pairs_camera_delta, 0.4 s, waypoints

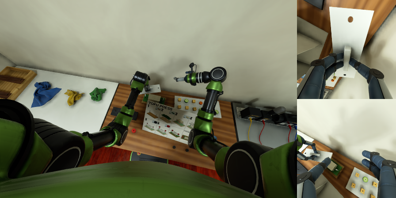R 227 -155 760, -29 -27 92, 92 -34 19, 76, tips 0 -47 145, 12 46 146, -12 45 146. L -2 -90 906, 24 44 87, -13 -87 47, 8, tips 0 13 144, 12 -13 146, -12 -12 146. Base. Camera 956, 0 -47 -88

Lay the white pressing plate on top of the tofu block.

R: position x=+0 y=+0 z=+0 grip=-1 index index_x=+0 index_y=+0 index_z=+0 middle middle_x=+0 middle_y=+0 middle_z=+0 | L: position x=+0 y=+0 z=-1 rotation rx=+0.1 ry=+0.0 rz=-0.2 grip=-8 thumb thumb_x=+0 thumb_y=-17 thumb_z=-8 index index_x=+0 index_y=+15 index_z=-6 middle middle_x=+0 middle_y=+15 middle_z=-7 | base forward=+12 left=+14 turn_left=-3.9
